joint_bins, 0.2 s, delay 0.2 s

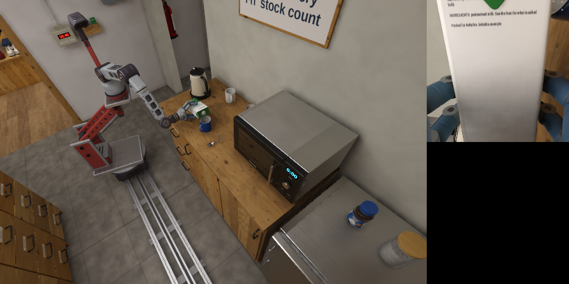R joints 61 68 77 101 82 25, 799 -511 1007, 96 26 -1, 4 -16 -99, 53, tips 18 -34 146, 18 36 147, -18 36 146, -18 -33 146. Torso joints 487. Base. Camera 612 -1695 1978, 15 64 -75, 94 -33 -9

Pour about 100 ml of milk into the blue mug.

128 127 130 129 129 99 78 128 128 128 128 128 128 128 128 128 128 128 128 128 128 128 128
